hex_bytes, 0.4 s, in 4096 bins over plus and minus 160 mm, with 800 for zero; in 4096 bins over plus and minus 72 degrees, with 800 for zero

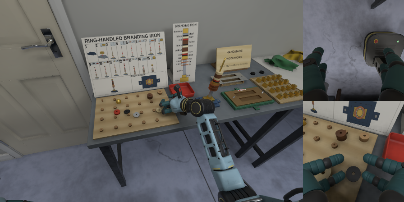R 73 494 490, -52 53 67, 79 0 61, 30, tips 19 -23 109, 19 23 109, -19 23 109, -19 -23 109. L -402 514 37, 0 100 0, 98 0 21, 112, tips 19 66 131, 19 -66 131, -19 -66 131, -19 66 131. Base. Head -12 45. Camera 1302, 0 71 71, 100 0 0

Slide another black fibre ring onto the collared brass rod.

800800800800800800DDD80082D8008007D98008007C97FF8008377FF800800800800800800000800800800800800800800800800800800800800800800800800
